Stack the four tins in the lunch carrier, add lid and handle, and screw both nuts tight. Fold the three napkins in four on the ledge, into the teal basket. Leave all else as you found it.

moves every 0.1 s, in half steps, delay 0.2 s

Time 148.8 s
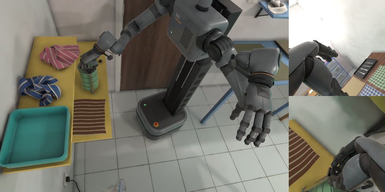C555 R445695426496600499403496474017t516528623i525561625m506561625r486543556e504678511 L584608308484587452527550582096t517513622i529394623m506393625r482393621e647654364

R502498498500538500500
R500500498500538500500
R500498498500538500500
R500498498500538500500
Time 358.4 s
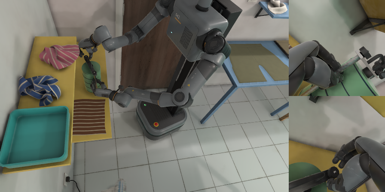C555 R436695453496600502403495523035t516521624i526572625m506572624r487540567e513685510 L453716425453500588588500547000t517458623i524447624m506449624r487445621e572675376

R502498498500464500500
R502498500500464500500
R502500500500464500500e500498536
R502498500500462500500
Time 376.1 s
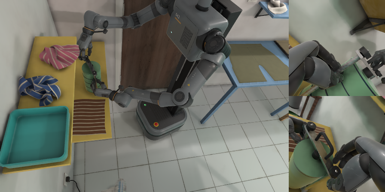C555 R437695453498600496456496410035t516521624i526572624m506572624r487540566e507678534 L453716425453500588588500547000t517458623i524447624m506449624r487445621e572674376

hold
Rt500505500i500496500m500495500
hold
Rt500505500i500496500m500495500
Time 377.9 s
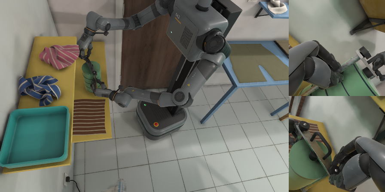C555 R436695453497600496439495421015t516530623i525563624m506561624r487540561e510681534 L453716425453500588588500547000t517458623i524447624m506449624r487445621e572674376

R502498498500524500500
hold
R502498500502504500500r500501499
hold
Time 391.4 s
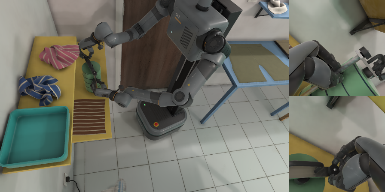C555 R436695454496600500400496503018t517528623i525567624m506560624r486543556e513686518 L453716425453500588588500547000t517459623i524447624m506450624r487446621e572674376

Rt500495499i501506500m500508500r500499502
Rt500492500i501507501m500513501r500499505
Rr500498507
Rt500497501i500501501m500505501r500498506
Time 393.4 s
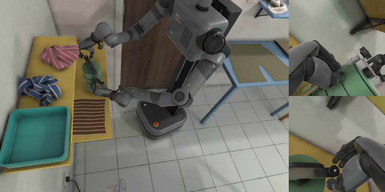C555 R436695453496600500400496501035t517521624i526572625m506573624r487540567e513686518 L453716425453500588588500547000t517459623i524448624m506450624r487446621e572674376

R502498500500462500500
R502500500500462500500
R502498498500462500500
R502500500500462500500
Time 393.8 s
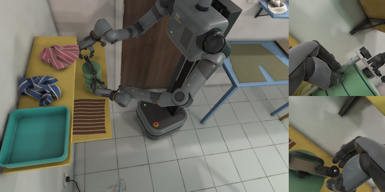C555 R436695454496600499403496478035t517521624i526572625m506573624r487540567e513685523 L453716425453500588588500547000t517459623i524448624m506450624r487446621e572674376

R502500500500462500500
R502498500500462500500
R502498498498462500500
R502500500498462500500
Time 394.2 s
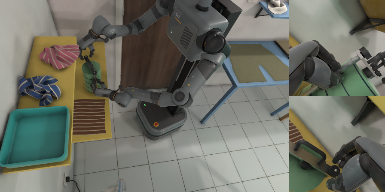C555 R436695453497600498415496448035t517521624i526572625m506573624r487540567e512684529 L453716425453500588588500547000t517459623i524448624m506450624r487446621e572674376

R502500500500462500500
R500500500500462500500
R500500498500462500500
R502500500500462500500
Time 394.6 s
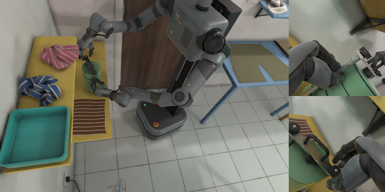C555 R437695453497600497433496426035t517521624i526572625m506573624r487540567e510681533 L453716425453500588588500547000t517459623i524448624m506450624r487446621e572674376

R502500500500464500500
R502498500498478500500
hold
R502500500
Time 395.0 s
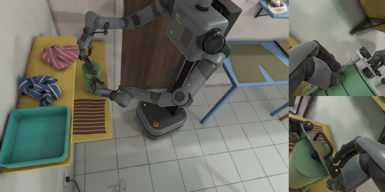C555 R436695453498600496455496411035t517521624i526572625m506573624r487540567e507678534 L453716425453500588588500547000t517459623i524448624m506450624r487446621e572674376

hold
Rt500503500i500497500m500498500
R500500498t500506500i500495500m500495500
Ri500495500
R500498498t500505500i499495500m500495500
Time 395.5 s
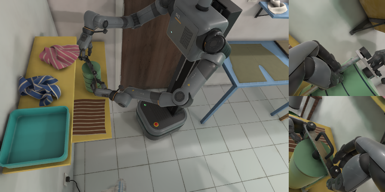C555 R437695453498600496456495410033t517522624i526571625m506572624r487540567e507678534 L453716425453500588588500547000t517459623i524448624m506450624r487446621e572674376

R502498498502500500500t500504500i499495500m500495500
Rt500504500i499495500m500495500
Rt500500499i499494500m500495500
Rt500502500i500498500m500499500
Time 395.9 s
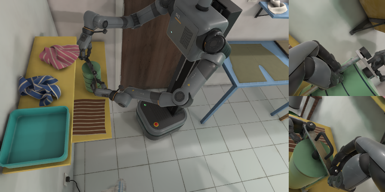C555 R436695453498600496456496410021t517528624i525565625m506565625r487540567e507678534 L453716425453500588588500547000t517459623i524448624m506450624r487446621e572674376

Rt501513497i500494498m500496498r500500499
Rt502524492i499490496m500491495r500500497
Rt504531488i499486494m500487494
Rt504529488r500500497
Ri499485495m500486495r500500497
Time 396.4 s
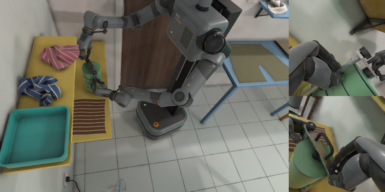C555 R436695453498600497456496410017t516530624i525563625m506563624r487540565e507678534 L453716425453500588588500547000t517459623i524448624m506450624r487446621e572674376

R500498498500508500500t504528489m500486494r500500497
R500498498500518500500r500500497
R500500500500522500500
R500500500500522502500r500501497
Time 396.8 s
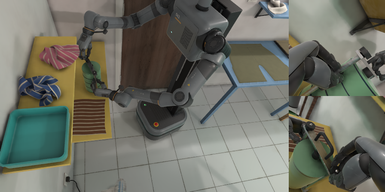C555 R437695453498600497451496413015t516531623i525562625m506563624r487540561e507679534 L453716425453500588588500547000t517459623i524448624m506450624r487446621e572674376

R500498500500520502500
R498498500500522500500
R498500500500522500500t508529489r500501499
R500500502500520500500
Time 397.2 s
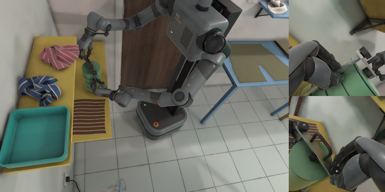C555 R437695453498600496440496420015t514531623i525562624m506563624r487541558e509680534 L453716425453500588588500547000t517459623i524448624m506450624r487446621e571674376

R500498502500514500500
hold
hold
R498498502502510502500
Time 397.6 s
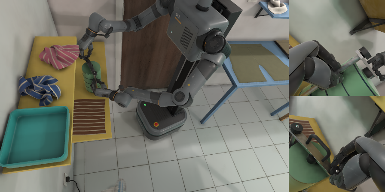C555 R437695453498600496431496428015t515530623i525562624m506563624r487542557e510682532 L453716425453500588588500547000t517459623i524448624m506450624r487446621e572674376

R498500502502518502500
R498500502500522500500 Lr500505498
R500500502500524500500
R498500502500524500500t510529489r500501499
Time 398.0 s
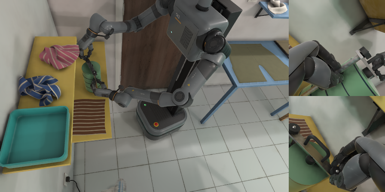C555 R437695453497600497426496433016t514530623i525562625m506563624r487542557e511682532 L453716425453500588588500547000t517459623i524447624m506450624r487446621e571674376

R498498502500522500500
R498498504502522500500
R498500504502522502500
hold
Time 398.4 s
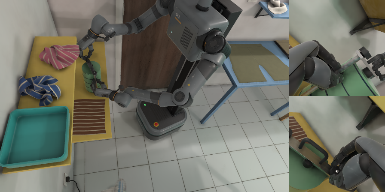C555 R437695453497600497416496446016t515530623i525562625m506563624r486543556e512684530 L453716425453500588588500547000t517459623i524448624m506450624r487446621e571674376

R500498504500506500500
hold
hold
hold
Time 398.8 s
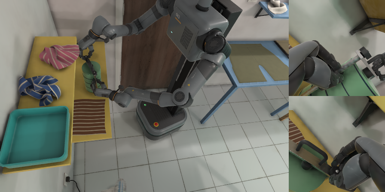C555 R437695453497600498412496452016t515530623i525562625m506563624r486543556e512684528 L453716425453500588588500547000t517459623i524447624m506450624r487446621e571674376

R498498504500510502500
R498498504500518502500
R498498504502522500500t510530488
R498498504502522500500
R498498504500522500500
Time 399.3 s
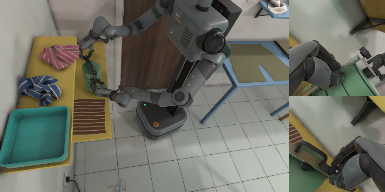C555 R437695453496600498410495457016t515530623i525562625m506563624r486543556e513685527 L453716425453500588588500547000t517459623i524447624m506450624r487446621e571674376

R500498504500522500500
R500500504500522502500
R498500502502520502500
R498498502
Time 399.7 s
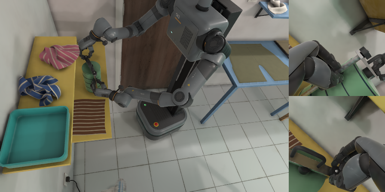C555 R436695453496600498405496470016t515530623i525563625m506562624r486543556e513685524 L453716425453500588588500547000t517459623i524448624m506450624r487446621e571674376

R500498502500506500500
hold
hold
Rt508523492i499488496m500491496
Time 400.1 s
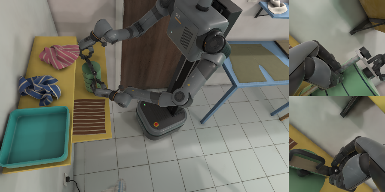C555 R436695453496600499402496478016t515530623i525563625m506562624r486543556e513686523 L453716425453500588588500547000t517459623i524448624m506450624r487446621e571674376

Rt503508498i500496499m500497499
Rt500499500i500501500m500501500
Rt500499500i500501500m500501500
R500500500t500499500i500502500m500502500
Rt501499500i500502500m500503500
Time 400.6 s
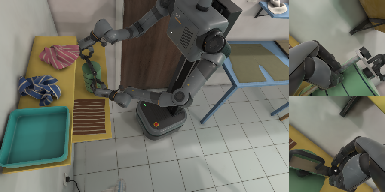C555 R436695453496600499402495479020t515527624i525564625m506563624r486543556e513686523 L453716425453500588588500547000t517459623i524448624m506450624r487446621e571674376

Rt501495500i501506500m500506500r500499502
Rt502492499i501508499m500508500r500499505
Rt502493500i501506500r500497506
Rt501497500r500498506
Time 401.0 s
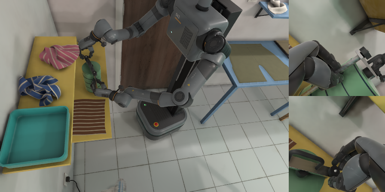C555 R436695453496600499402496479030t516523624i526570625m506569624r487542558e513686523 L453716425453500588588500547000t517459623i524448624m506450624r487446621e571674376

R502498500t500501500i500501500r500499505
Rr500500504
Rt500501500
R502496500
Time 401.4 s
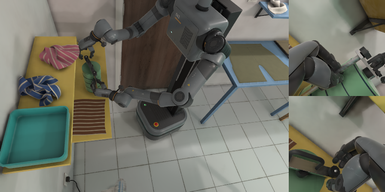C555 R436695453496600499402496479035t517521623i526573625m506572624r487540566e513686523 L453716425453500588588500547000t517459623i524448624m506450624r487446621e572674376

R502494500500498500500
R502494500500486500500
R502498500500472500500
R502500500500466500500
R502500500500466500500
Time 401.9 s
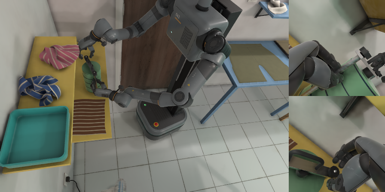C555 R436695453496600499403496475035t517521623i526573625m506572624r487540566e513685523 L453716425453500588588500547000t517459623i524448624m506450624r487446621e571674376

R502498498500466500500
R502498500500466500500
R502498500500464500500
R502498500500466500500
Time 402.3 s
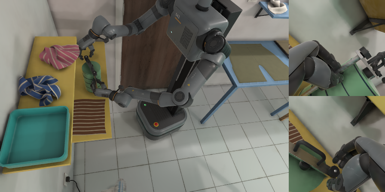C555 R436695453496600498412496452035t517521623i526573625m506572624r487540566e512684528 L453716425453500588588500547000t517459623i524448624m506450624r487446621e572674376

R500498500500466500500
R500500500500466500500
R502500500498466500500
R502500500498466500500
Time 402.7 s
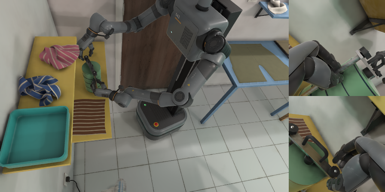C555 R436695453497600498430496428035t517521623i526573625m506572624r487540566e510681532 L453716425453500588588500547000t517459623i524448624m506450624r487446621e572674376

R502500500500466500500
R502500500500468500500
R502498500500480500500
hold
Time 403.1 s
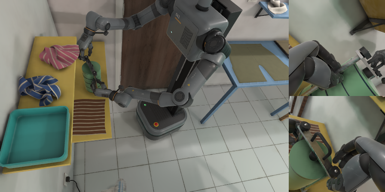C555 R436695453498600496451496413035t517521623i526573625m506572624r487540566e507679534 L453716425453500588588500547000t517459623i524448624m506450624r487446621e572674376

hold
R502500500500500498500t500503500i500498500m500498500
Rt500505500i500496500m500496500
Ri500496500
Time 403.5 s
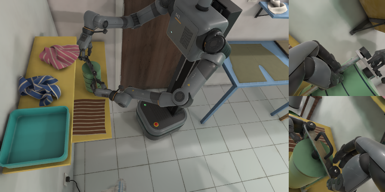C555 R436695453498600496456496410035t517521623i526573625m506572624r487540566e507678534 L453716425453500588588500547000t517459623i524448624m506450624r487446621e572674376

Rt500504500i500496500m500496500
Rt500504500i500496500m500496500
Rt500504500i500496500m500496500
Rt500504500i500496500m500496500
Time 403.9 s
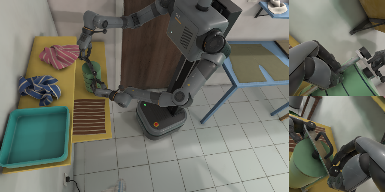C555 R436695453499600496456496410025t517526623i525568625m506567624r487540566e507678534 L453716425453500588588500547000t517459623i524448624m506450624r487446621e572674376

Rt500499500i500496500m500496500
Rt500498500i500499500m500496500
Rt501506498i500498499m500499499
R504500500t502518495i499492497m500494497r500500498
Rt503528491i499487496m500489495r500500497
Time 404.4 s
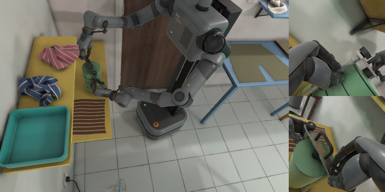C555 R436695453499600496456496410020t517527624i525564625m506563624r487540566e507678534 L453716425453500588588500547000t517459623i524448624m506450624r487446621e572674376

R502498498500508500500t503529489i499486495m500487494
R502498498500518500500i499485495r500500497
R502498498500522502500r500500497
R502498498500522502500
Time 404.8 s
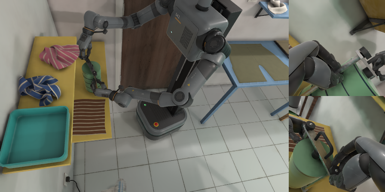C555 R437695453499600497451496413016t515530623i525563624m506562624r487540563e507679534 L453716425453500588588500547000t517459623i524448624m506450624r487446621e572674376

R502498500500520500500t507527489r500500497
R500498500500520500500
R500498500500522500500
R500498500500522500500t509528490i499487496m500486494r500501498
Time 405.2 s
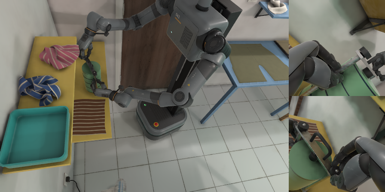C555 R437695453498600497440496420016t513530623i525562624m506563624r487540560e509680534 L453716425453500588588500547000t517459623i524448624m506450624r487446621e572674376

hold
hold
R500498504500502502500t507528489i499489496r500501499
hold
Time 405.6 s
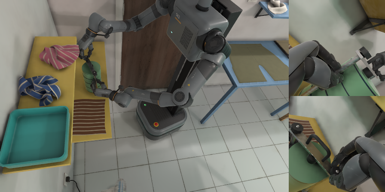C555 R437695453498600497431496428015t516530623i525561624m506563624r487541558e510682532 L453716425453500588588500547000t517459623i524448624m506450624r487446621e571674376

hold
R498498502500510500500
R498498502500518500500
R500498502500522500500
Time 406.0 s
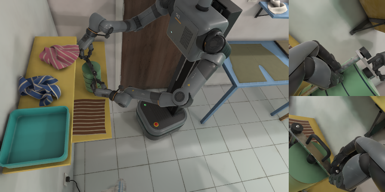C555 R437695453497600497429496430015t516530623i525561624m506564624r487542557e511682532 L453716425453500588588500547000t517459623i524448624m506450624r487446621e572674376

R500498504500522500500
R498498504500522500500
R498498504502524500500m500484492r500501499
R498498504502524500500
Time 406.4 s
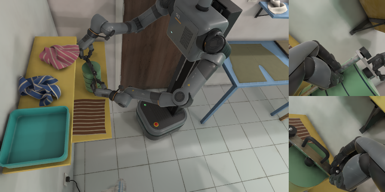C555 R437695453497600497419496441015t515531623i525560624m506564624r487542557e512683530 L453716425453500588588500547000t517459623i524447624m506450624r487446621e571674376

R498498504500522502500
R498498504500514502500
hold
Rt510528490m500483493
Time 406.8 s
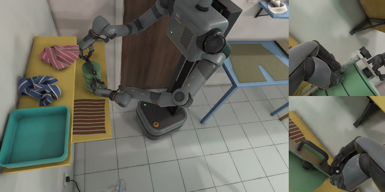C555 R437695452496600497412496452015t513531623i525560624m506564624r486543556e513685528 L453716425453500588588500547000t517459623i524447624m506450624r487446621e571674376

hold
R497498506500504500500
R497498506500510500500t511528489i499491496
R497498506500518500500
R498498504502520500500
